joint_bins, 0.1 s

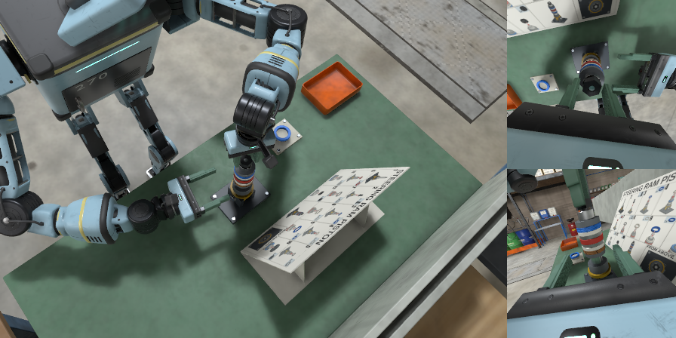R joints 68 27 -63 93 132 -24 100, 515 69 960, 19 98 0, 98 -19 -1, 76. L joints 120 30 -83 90 96 -99 -140, 532 143 1050, 0 -1 -100, -35 -94 1, 41. Torso joints 433. Camera 877 -201 1989, -30 33 -90, 61 78 8

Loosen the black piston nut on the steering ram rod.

128 128 128 128 128 128 128 176 128 128 128 128 128 128 128 96 128
